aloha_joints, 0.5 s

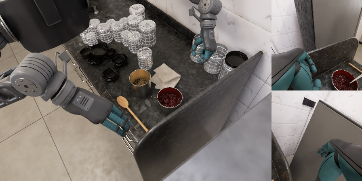R joints 90 28 -65 83 -105 74 -155, 635 -38 420, 1 13 -99, 86 50 8, 96, tips 15 -12 123, 21 106 124, 4 106 125, -13 107 122. L joints 32 86 -37 95 121 -52 -9, 512 432 233, -11 -48 -87, -98 21 1, 10, tips 17 -29 107, 18 -65 108, 7 -43 74, -10 -40 66. Torso joints 435. Base. Camera 924 -73 915, -53 24 -82, 56 82 -11
[0.562, 1.508, -0.654, 1.652, 2.107, -0.904, -0.151, 0.10, 0.017, -0.029, 0.107, 0.018, -0.065, 0.108, 0.007, -0.043, 0.074, -0.010, -0.040, 0.066, 1.568, 0.481, -1.142, 1.449, -1.829, 1.294, -2.699, 1.00, 0.015, -0.012, 0.123, 0.021, 0.106, 0.124, 0.004, 0.106, 0.125, -0.013, 0.107, 0.122, 0.435, 0.000, 0.000, 0.000]

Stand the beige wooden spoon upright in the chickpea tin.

[0.562, 1.508, -0.653, 1.652, 2.107, -0.904, -0.151, 0.10, 0.017, -0.029, 0.107, 0.018, -0.065, 0.108, 0.007, -0.044, 0.073, -0.010, -0.040, 0.066, 1.568, 0.481, -1.142, 1.449, -1.829, 1.294, -2.699, 0.74, 0.015, -0.012, 0.123, 0.016, 0.106, 0.124, 0.006, 0.044, 0.075, -0.010, 0.040, 0.070, 0.435, 0.000, 0.000, 0.000]
